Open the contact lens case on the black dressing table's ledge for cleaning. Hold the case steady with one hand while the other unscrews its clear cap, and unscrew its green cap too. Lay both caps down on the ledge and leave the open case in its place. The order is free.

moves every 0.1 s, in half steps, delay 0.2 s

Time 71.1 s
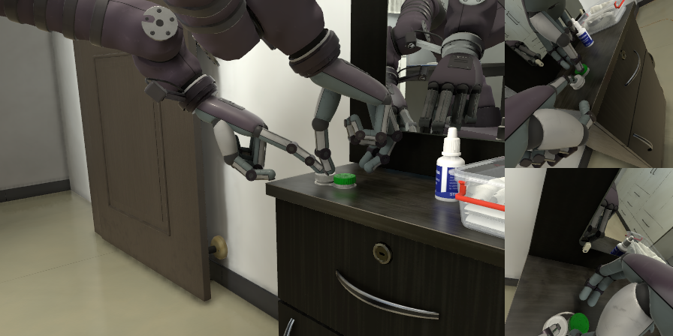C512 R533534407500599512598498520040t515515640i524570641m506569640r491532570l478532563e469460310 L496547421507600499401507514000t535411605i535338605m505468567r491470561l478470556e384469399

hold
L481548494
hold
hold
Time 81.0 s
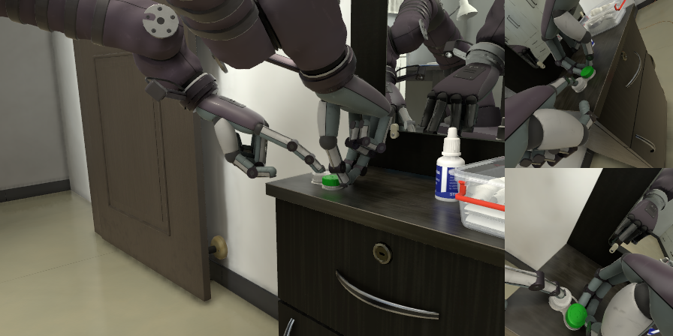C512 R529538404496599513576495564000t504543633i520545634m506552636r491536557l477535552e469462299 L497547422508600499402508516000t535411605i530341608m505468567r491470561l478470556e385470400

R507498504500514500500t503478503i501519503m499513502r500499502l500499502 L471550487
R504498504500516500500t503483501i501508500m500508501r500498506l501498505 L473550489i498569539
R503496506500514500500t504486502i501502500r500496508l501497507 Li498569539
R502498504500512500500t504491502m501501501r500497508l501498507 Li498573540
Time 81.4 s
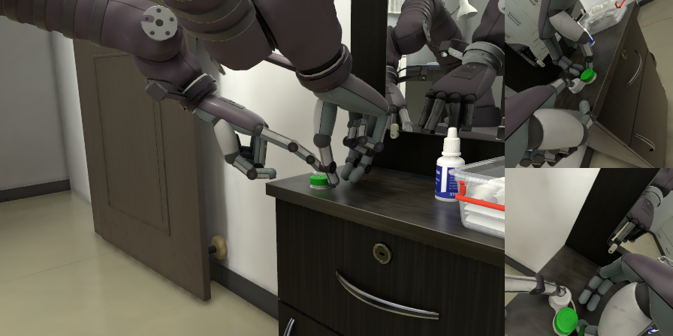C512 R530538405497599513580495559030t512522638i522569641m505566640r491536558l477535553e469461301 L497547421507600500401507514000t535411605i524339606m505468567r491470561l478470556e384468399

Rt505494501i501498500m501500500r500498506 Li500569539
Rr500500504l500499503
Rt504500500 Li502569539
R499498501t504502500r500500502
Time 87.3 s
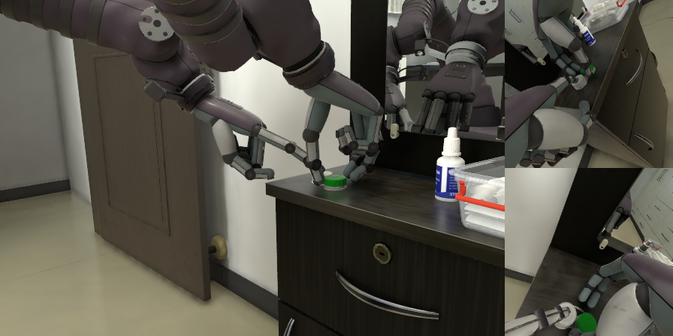C512 R529538407498599513593498536037t515515640i524567641m506567640r491532570l478531563e469460307 L496547421507600500401507512000t535411605i537339606m505468567r491470561l478470556e384468399

R496500496499534499500 Li491569540
R499498499499524499500t500503500
R499498499
Li490569540
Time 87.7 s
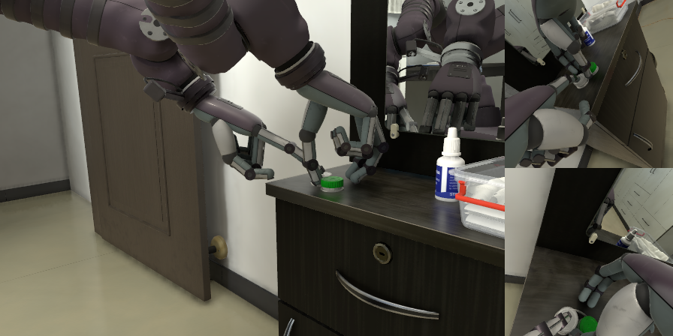C512 R529538407501599512599497515037t515515640i524567641m506567640r491532570l478531563e469460310 L496547421507600499401507513000t535411605i540339606m505468567r491470561l478470556e384468399

Rt501504499
Rt501504499 Li489569540
Rt501502500i500495500m500495500 Li489568540
Rt501501500 Li489568540
Ri500495500m500495500 Li489569540
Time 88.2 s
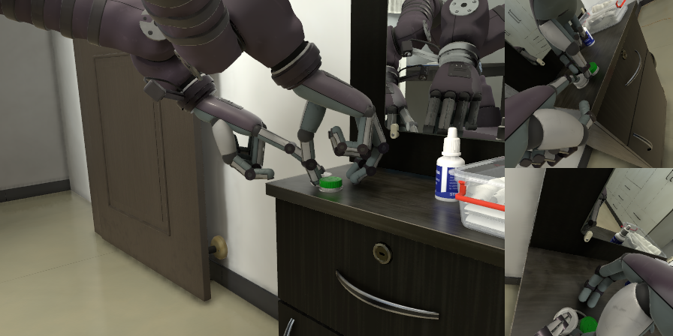C512 R529538406501599512599497512037t514516640i524567641m506567640r491532570l478531563e469460310 L496547421507600499401507513000t535411605i540339606m505468567r491470561l478470556e384468399

Ri500495500m500495500 Li489569540
Rt500501500i500495500m500495500 Li489568540
Ri500495500m500495500 Li489568540
Ri500494500m500495500 Li489569540
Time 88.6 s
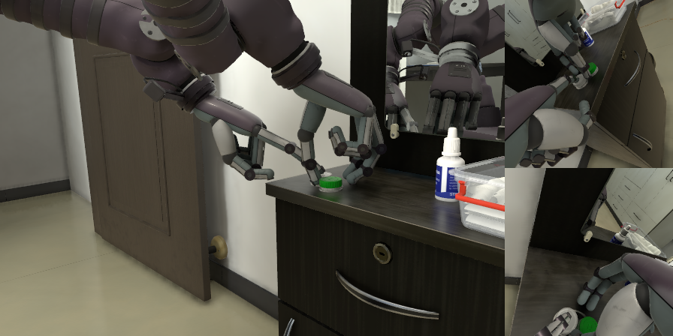C512 R529538406501599512599497512030t515515640i524560641m506560640r491532570l478531563e469460310 L496547421507600499401507514000t535411605i538339606m505468567r491470561l478470556e384468399

Ri500495500m500495500
Ri500494500m500495500
Ri500494500m500495500 Li490568540
Ri500494500m500495500
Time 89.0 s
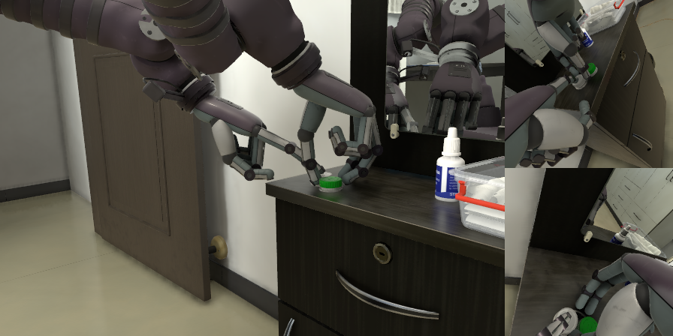C512 R529538406501599512599497512025t515514640i524554641m506554640r491532570l478531563e469460310 L496547421507600499401507514000t535411605i536339606m505468567r491470561l478470556e384468399

Ri500495500m500495500 Li490569540
Rt501517497i498494497m500494497r500500499l500500499
Rt503533492i496489493m499487492r500500496l500501497
Rt502531492i497491494m499488492 Li490568540
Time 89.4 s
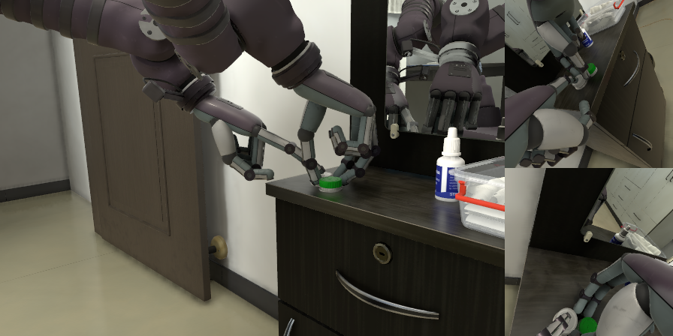C512 R529538406501599512599497512020t515514640i524547641m506550641r491532570l478531563e469459310 L496547421507600500401507514000t535411605i536338606m505468567r491470561l478470556e384468399

Rt503530492i498490495m499486493r500500496l500501497
Rt503530492r500501497l500501497 Li490569540
Rt503531492m499485493r500501497l500501497
Rt503532491i497490495m499485492r500501497
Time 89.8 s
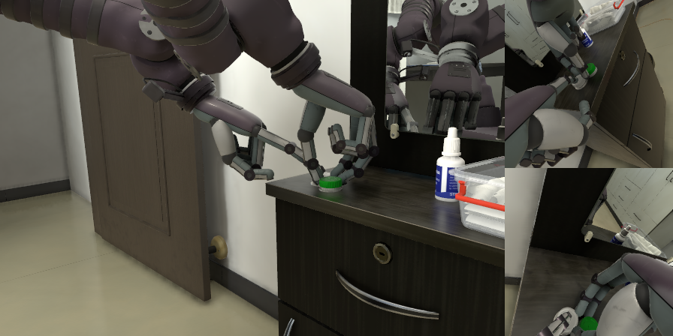C512 R529538406501599512599497512013t515518639i522544638m506549640r491532566l478532559e469459310 L496547421507600500401507514000t535411605i536338606m505468567r491470561l478470556e384468399

Rt503534490r500501498l500501498 Li490568540
hold
Rt503536489i497489495m501484491r500501499 Li490569540
Rt503537488m501483490
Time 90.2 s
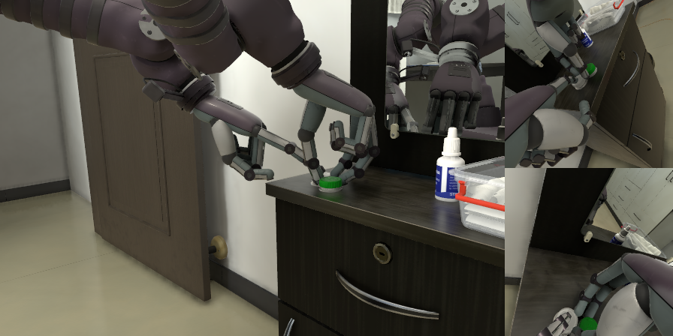C512 R529538406502599512599497512013t515518640i523543639m504549640r491534562l478534556e469459310 L496547421507600500401507515000t535411605i535338606m505468567r491470561l478470556e384468399

hold
Rt502538487i496488493r500500499 Li491568540
R500500500t503540487i496487493m503482489l500500499
Li490569540
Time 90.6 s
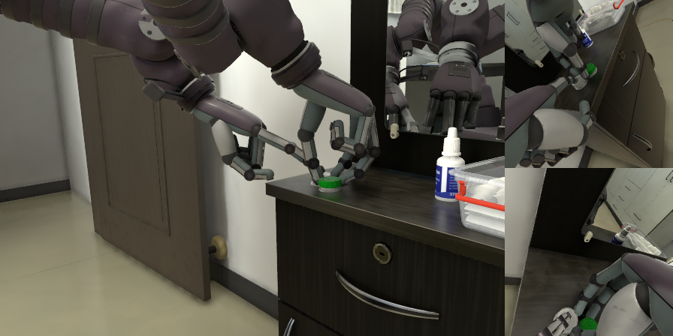C512 R529538407501599512599497512013t515518640i523544639m500548640r491535561l478534555e469460310 L496547421507600500401507515000t535411605i535338606m505468567r491470561l478470556e384468399

Rt503542485 Li490569540
Li491568540
Rt502544484i493487492m498481488
Li491569540
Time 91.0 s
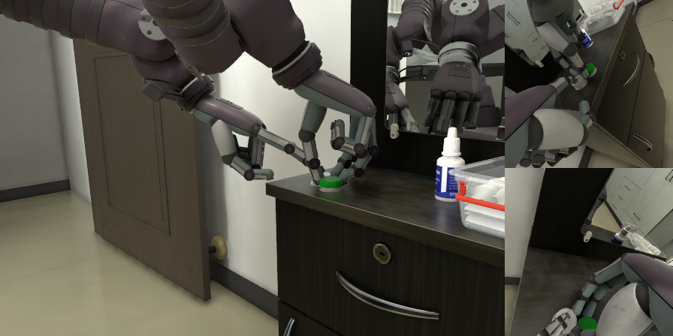C512 R529538406502599512599497511013t515518640i526543639m507549640r491535561l478534554e469460310 L496547421507600500401507515000t535411605i535338606m505468567r491470561l478470556e384468399

Rt503545483i492486492m498480488r500501499 Li491568540
Rt503546482m500479487l500501499
Rt504547481i491485491 Li490569540
Rt502533491i493490495m500486492 Li490568540
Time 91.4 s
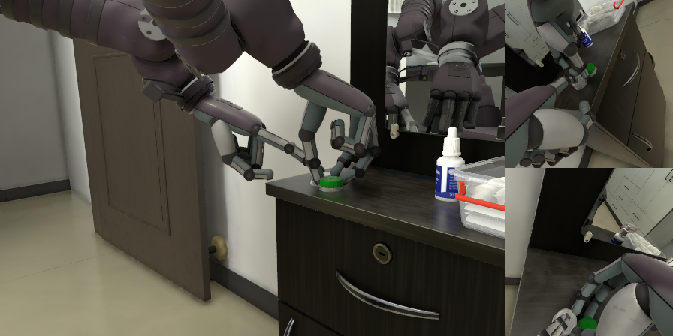C512 R529538406502599512599497511013t515518640i527543639m506549640r491535560l478534554e469460311 L496547421507600500401507514000t535411605i536339606m505468567r491470561l478470556e384468399

Rt500508499i498498499m500496498l500499501
Rt501498500i502502500m499501500 Li490569540
Rt501496500i502504500m497503500
Rt501495499i502509499m499507499r500499501l500500501 Li491568540
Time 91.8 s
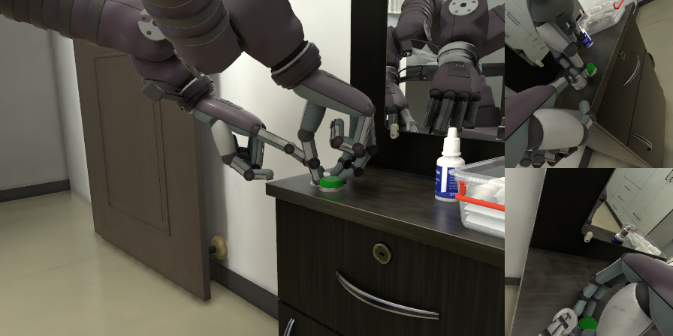C512 R529538407502599512599497512015t514517640i525544639m507550640r491536560l478534554e469460310 L496547421507600500401507515000t535411605i535338606m505468567r491470561l478470556e384468399

Rt500489499i501524499m500519499r500498505l500499504
Rt500491499i500522501r500497507l500498505 Li491569540
Rt500498500i499514502m501510501r500499507l500498505 Li491568540
Rt500507501i497503502r500499505l500499504
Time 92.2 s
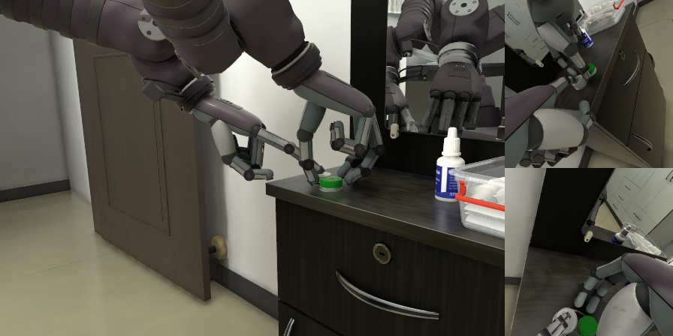C512 R529538406501599512599497512038t515509639i528560639m505563640r491534563l478533557e469460310 L496547421507600500401507515000t535411605i535339606m505468567r491470561l478470556e384468399

Rt500509501 Li490569540
Rt500507500i498499500r500499502 Li490568540
Rl500500501
hold
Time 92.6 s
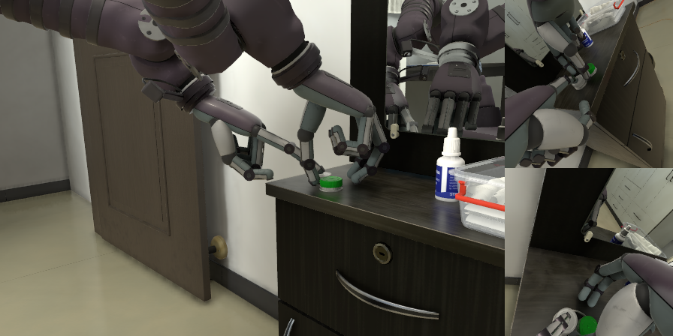C512 R529538406501599512599497512039t515514640i524568641m506568641r491532570l478532562e469460310 L496547421507600500401507514000t535411605i535338606m505468567r491470561l478470556e384468399

Rt500502500 Li491569540
Li491568540
R497498497t500503500
R494498495 Li491569540
R492498490t501503499 Li491568540
R491498489
R489498488 Li490569540
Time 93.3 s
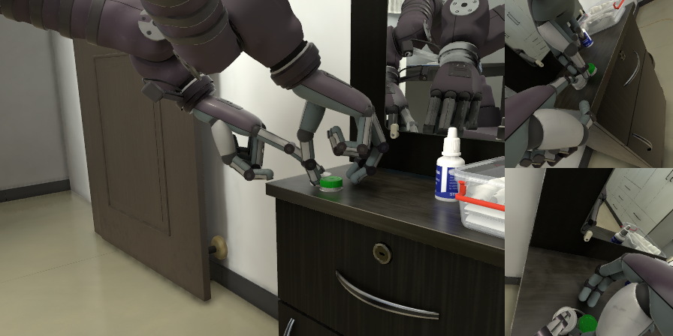C512 R529538406501599512599497512037t515516640i524568641m506568641r491532570l478532563e469459310 L496547421507600500401507514000t535411605i536339606m505468567r491470561l478470556e384468399

R489498488 Li490568540
R491498489t499500500
R493498493t499499501 Li490569540
Rt499498501 Li491568540
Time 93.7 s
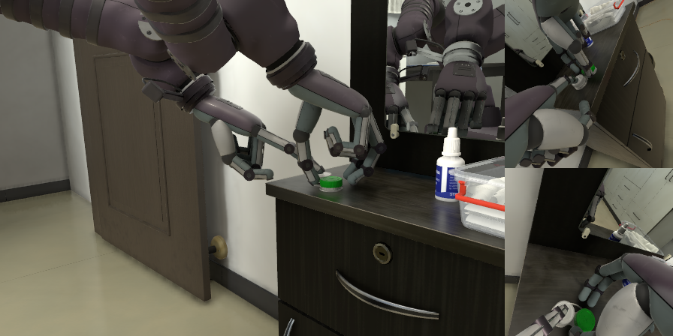C512 R527537404502599512599497512036t516518639i524568641m506568641r491532570l478532563e467457308 L496547421507600500401507514000t535411605i535339606m505468567r491470561l478470556e384468399

R496498499
Li491569540
Li491568540
hold
Rt500502500i500499500m500498500 Li490568540
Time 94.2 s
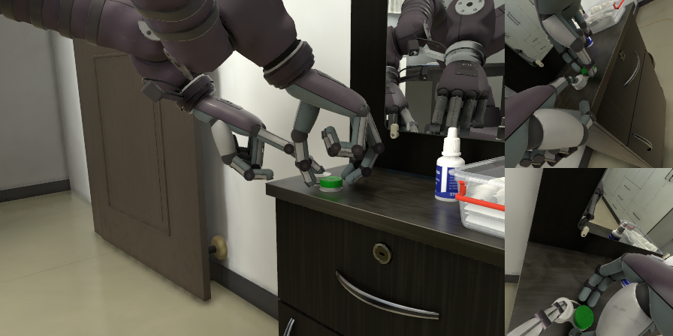C512 R526537403501599512599497512037t515516640i524568641m506568641r491532570l478532563e467457308 L496547421507600500401507514000t535411605i536339606m505468567r491470561l478470556e384468399

R500500500500504500500t500505499i499498499m500498499 Li490569540
R501500499500510500500t500501500i500499500m500499500
R500502497500520500500 Li490568540
R501502496500526500500
R501504496500526500500 Li490569540
R501502496500524500500 Li491568540
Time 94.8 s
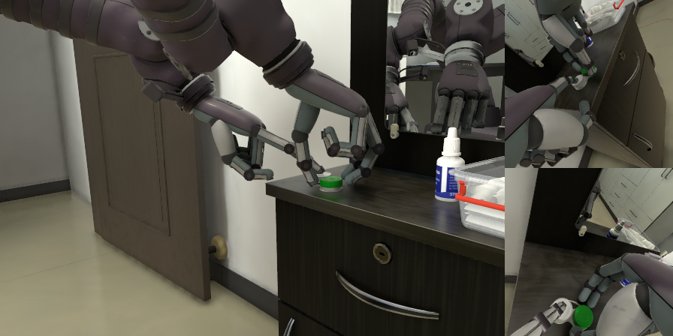C512 R527537403502599512600497507034t515518640i524567640m506567640r491532570l478532563e467457309 L496547421507600500401507514000t535411605i535339606m505468567r491470561l478470556e384468399

hold
hold
R500500500500504500500 Li491569540
Li491568540
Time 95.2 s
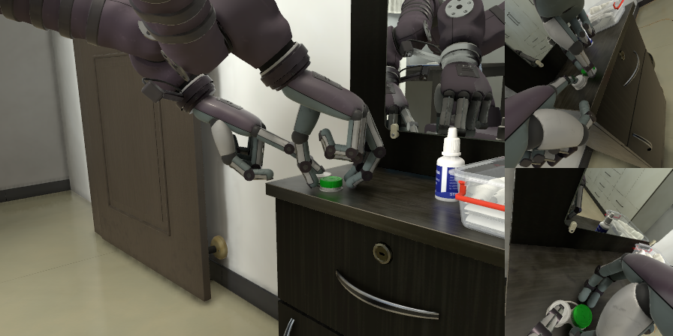C512 R527538403503599512600497494035t515517640i524567641m506567641r491532570l478532563e467457311 L496547421507600500401507515000t535411605i535339606m505468567r491470561l478470556e384468399

hold
Rt500503500i500498500m500497500 Li490569540
Rt500505500i500495500m500495500 Li490568540
Rt500505500m500495500
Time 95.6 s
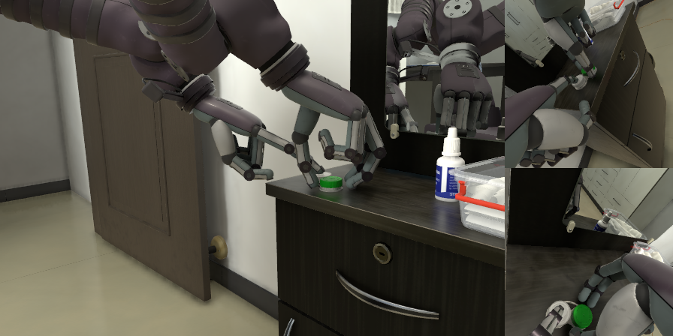C512 R527538403504599512600497492035t515517640i524567641m506567641r491532570l478532563e467457312 L496547421507600500401507514000t535411605i536339606m505468567r491470561l478470556e384468399

Rt500500499i500495500m500495500
Rt500503499i499500499m500499499 Li491569540
Rt501509498i499497499m500497498r500501498l500500498 Li491568540
Rt501515497i499496498m500496497r500500496l500500497
Rm500495498r500500496 Li490569540
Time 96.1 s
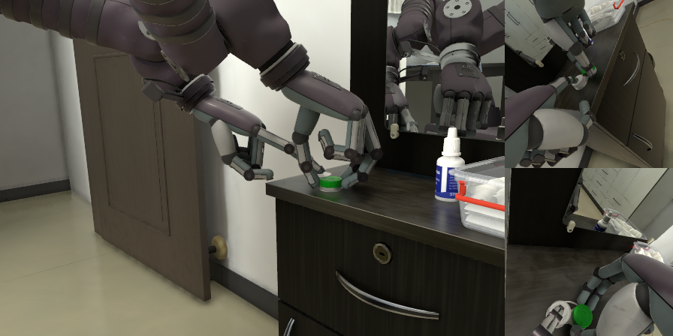C512 R527538403504599512600497492026t515521639i523561640m506561640r491532570l478532562e467457312 L496547421507600500401507514000t535411605i536339606m505468567r491470561l478470556e384468399

Rt501514497i499495498m500495498r500500496l500501497 Li490568540
Rt501515497m500494498r500501496l500501497
Rt501517496i499494498m500493497l500501497
R503498500500494500500r500501497l500501497e504504493 Li491569540
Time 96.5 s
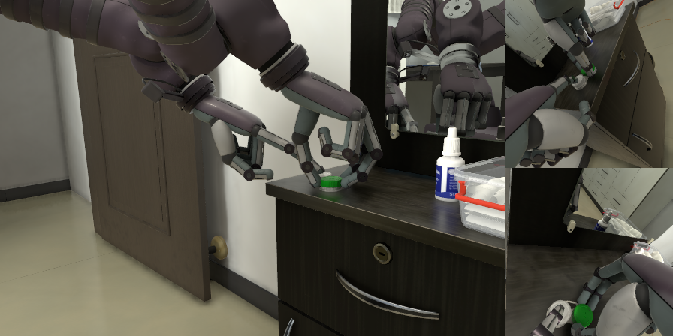C512 R527538403503599512600497492023t515522639i523560639m506561639r491532565l478532559e467457312 L496547421507600500401507514000t535411605i535338606m505468567r491470561l478470556e384468399

R506498503500486500500t501518496i499493498m500492498r500501497l500501497e505506488 L484548499
R512498505500476500500r500501497l500501497 L487548499i491568540
R516498509500466500500r500501497l500501497 L487548502
R519498512501460499500 L487550502i491569540
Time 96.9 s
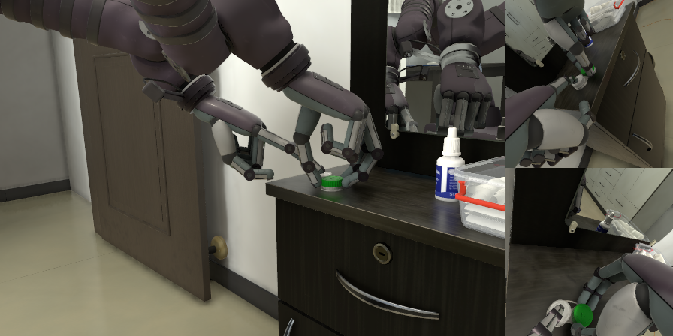C512 R527538403503599512600498496023t515523639i523560640m506560640r491534561l478534555e468458311 L496547421507600500401507514000t535411605i535339606m505468567r491470561l478470556e384468399

R519498512501458499500r500502498l499501499 L489550503
R517498510501462499500 L487550502
R513498509500468500500 L487550502i492568540
R510498507500480500500
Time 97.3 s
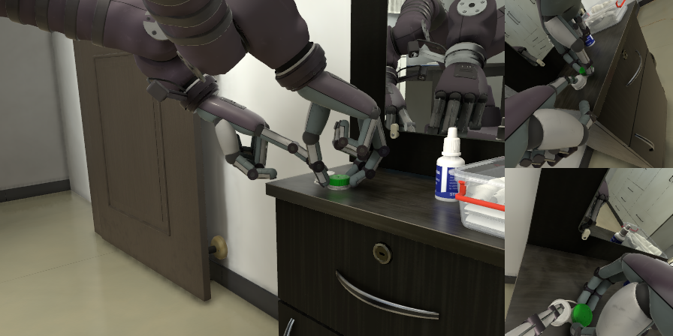C512 R530538405500599512598497520023t516522639i523560640m506560640r491536558l477535552e469459308 L497547422507600500401507514000t535411605i535338606m505468567r491470561l478470556e385470399

Li492569540
Li491569540
R500498500500498500500
Rt498518496
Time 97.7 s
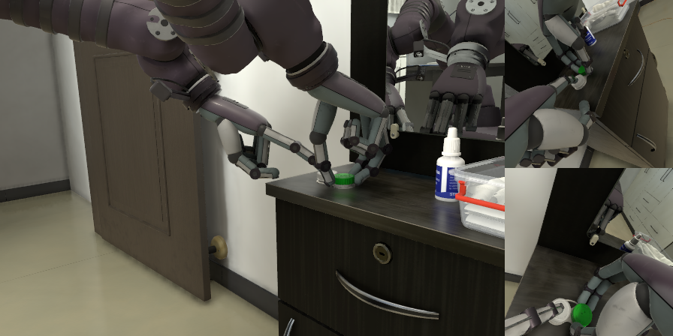C512 R532538406499599512596497528023t517523639i523560640m506560640r491536558l477535552e469460307 L498547423507600499401507514000t535411605i535338605m505468567r491470561l478470556e386471399

Li492568540
hold
Li491569540
hold
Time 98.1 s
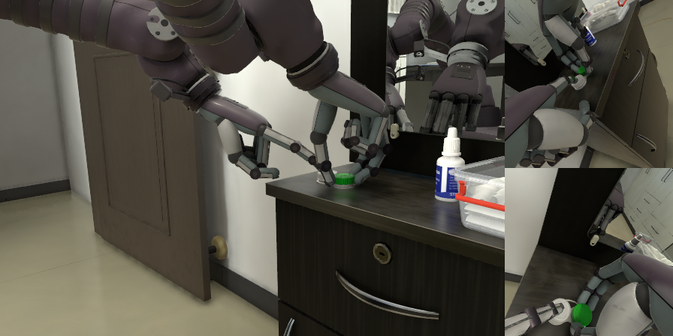C512 R532538406499599512596497529023t516523640i523561640m506560640r491536558l477535552e469460307 L498547423507600499401507514000t535411605i535338605m505468567r491470561l478470556e386471399

hold
Li492568540
Li492569540
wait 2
Li492568540
hold
Li491569540
Li491569540
Rt497518495
Rt499531490i498486495m499487494r500500501
Rt502547479i497477490m499478488l501500501 Li492568540
Rt504551475i496475489m499476487
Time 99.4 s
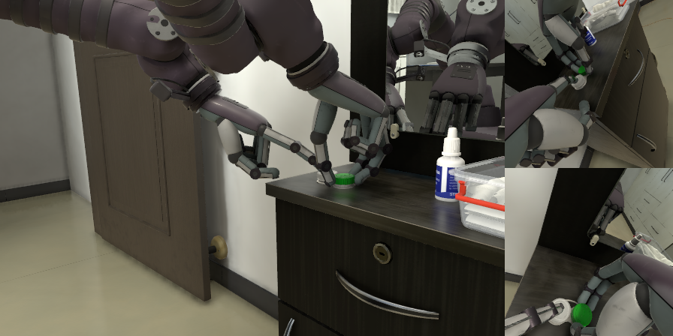C512 R532538406499599512596497529023t516523640i523561640m506560640r491536558l477535552e469460307 L498547423507600499401507514000t535411605i535338606m505468567r491470561l478470556e386471399

Rt504552474i495473488m499474486l500501500 Li491569540
Rr500500499
L481548494i490569540
Ri496472487l500500499 Li490568540
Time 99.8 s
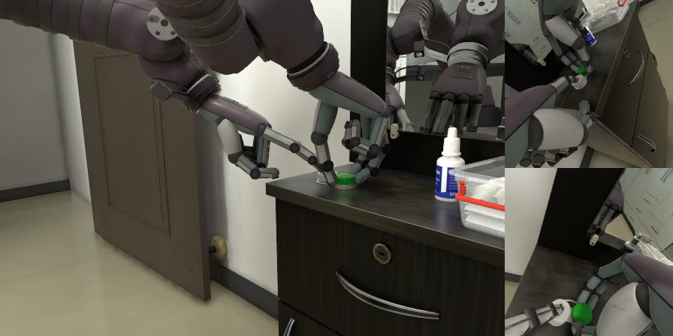C512 R532538406499599512596497529020t514525639i523560640m503559640r491536558l477536553e469460307 L498547423507600499401507514000t535411605i537339606m505468567r491470561l478470556e386471399

R500498500i495470486m506480489
R497498500500492500500 Li491569540
R496498502501480499500 L483550495i491568540
R493496502501468499500t504547476m500476487e502504477 L486550495
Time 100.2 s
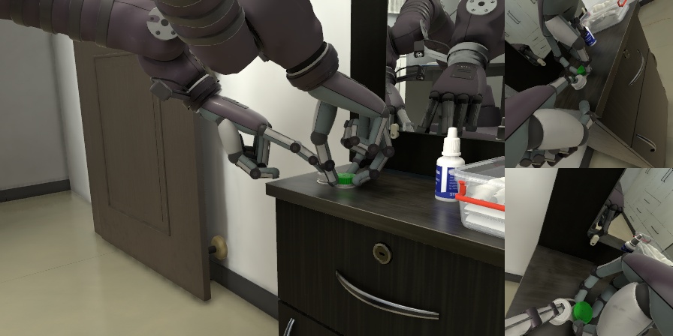C512 R532538406499599512596497529015t515527639i531558640m500555638r491536557l477536552e469460307 L498547422507600499401507514000t535411605i535338606m505468567r491470561l478470556e386471399

R489498503503460500500t510543477i484471484m499476487 Li490569540
R486496506503456500500t515535481i485474488m497478489 L488552492i492568539
R491500498501456499500t511529484i497492499m493474488 L488550495
R493498499501456499500i499496502m495472486 L488550495
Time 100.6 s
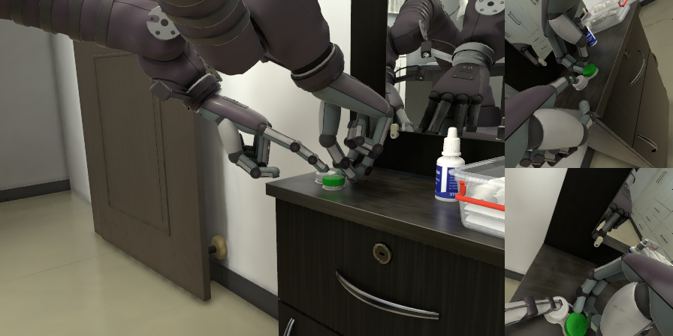C512 R531538406498599512591496541000t509550631i522538631m511554638r491536557l477536552e469461305 L498547423507600499401507514000t535411605i537339607m505468567r491470561l478470556e386471399

R496500499501464499500t513530482i499494499m496469483
Rt513532480i499493497m496468482 Li489567539
Rt513532480i499496499m497466481
R499502501500496500500t512531480i499497499m497464479
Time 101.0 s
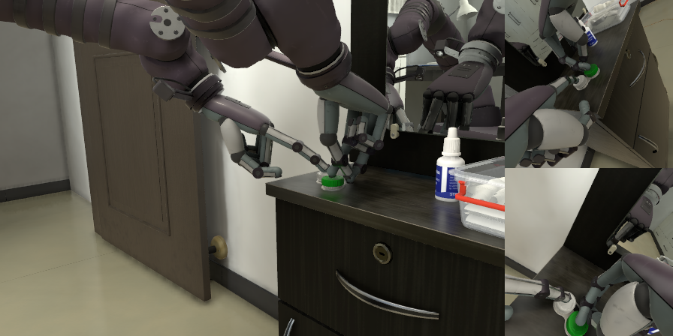C512 R530538405496599512578495562000t508552633i518529629m507556642r491536557l477536552e470462301 L499547423508600499401508514000t535411605i537340607m505468567r491470561l478470556e386473399

Rt511526484i499498500m497464479
Rt510525483i499496498m497462476 Li489567539
Rt510522485i499496498
R500500500500500500500t509521486m497461475r500500501l500499501 L500500500500500500500
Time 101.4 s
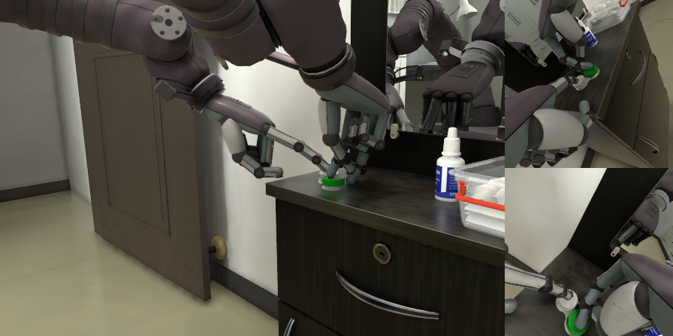C512 R530538405496599512576495565000t511561629i518528630m507557645r491536557l477536552e470462301 L500547423507600499401507514000t535411605i536339607m505468567r491470561l478470556e387473399

Rt508518488i499495497
Rt506507498i500501502m497468482
Ri501501501 Li493553522
Rt504496505i503506503m498474487r500499501l500500501 Li495544515
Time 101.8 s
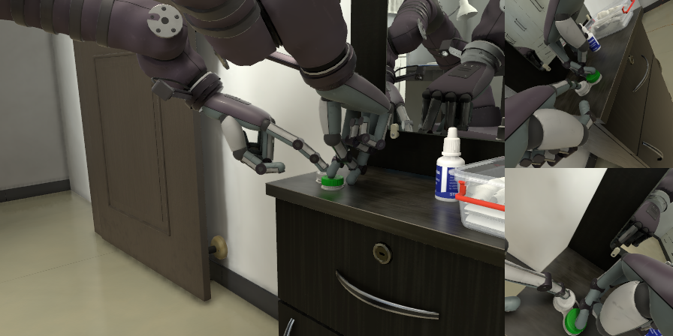C512 R530538405496599512576495565000t512566625i518527630m507557645r491536558l477535553e470462301 L502543423516599498402516514000t535411605i531360627m505468567r491470561l478470556e384470401

Rt502490508i504508504m497478490
Rt506511496i500496496m496466480r500501498l500501498 Li497536510
Rt504499503i502502500m498474486r500501497
Rt503491506i503505502m499480490r500501497 Li498535510
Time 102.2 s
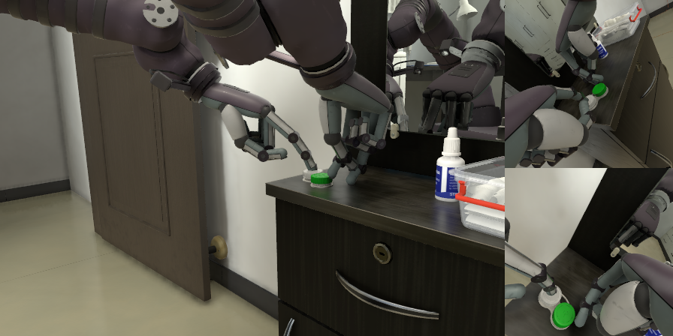C512 R530537405496599512576495565000t512564628i519532633m507558646r491535559l477535553e470462301 L502541423517598498402517514000t535411605i529373636m505468567r491470561l478470556e384470401

R499502501t502487508i505508505m496482492r500501497l500501498
Rt498477510i505513506m494489495r500500501l500500501
Rt500482508i504510505m498489495r500498506l500498504
Rt502485506r500496509l501496508 Li498535510
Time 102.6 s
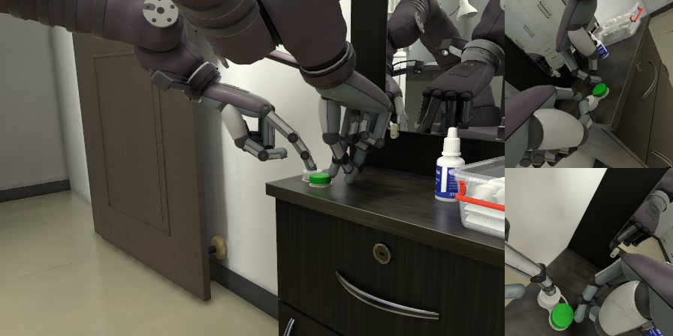C512 R530537406496599512576495565000t512555634i522536634m507556647r491537555l477536550e470462301 L502541423517598498402517513000t535411605i530374636m505468567r491470561l478470556e384470401

Rt502492503r500497509l501497508
Rt502492502i504509504m499495497r500498507l501498506
Rr500499505l500499504
Rt502492502r500499503
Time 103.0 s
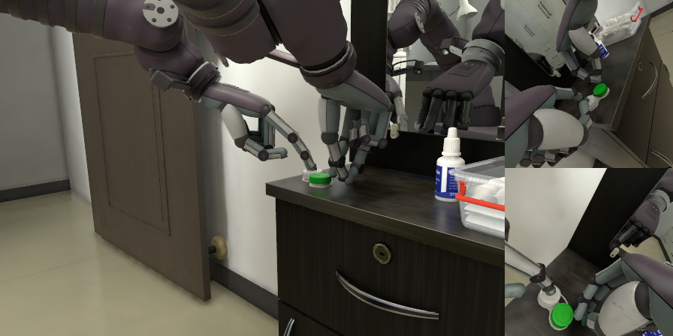C512 R530537405496599512576495565000t512545638i522537634m507552645r491533565l478532559e470462301 L502541424517598498402517513000t535411605i530374636m505468567r491470561l478470556e384470401

Rt501493502 Li498535509
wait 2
Rr500501499l500500499
hold
Ri504508505
Rt501493502i505508505
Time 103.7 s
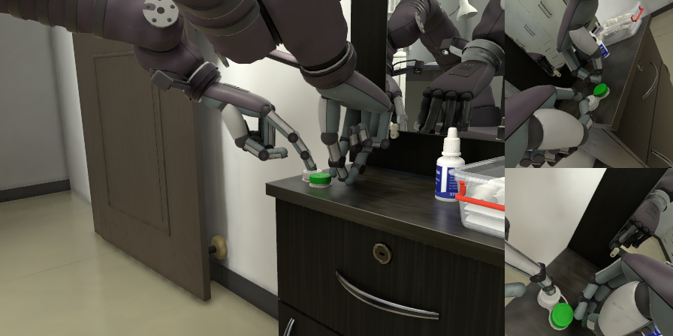C512 R530537405496599512576495565000t512545638i522538634m506551645r491533568l478532561e470462301 L502541424517598498402517513000t535411605i530374636m505468567r491470561l478470556e384470401

Rm500496498
Rt500493502
Ri504509504
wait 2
Rt501494501m499497498r500500499 Li498534510
Ri504508504l500501499
Ri505507504
R497498503500506500500t501489502i506511505m500502499 Li498535510
R497492503500512500500t501479503i506521506m500513500r500499502l500499502 Li498536509
R496486502500520500500t500473502i505527504m500521500r500499503l500499503 Li498537509
R497482500499528501500t500480500i502523502m501517499
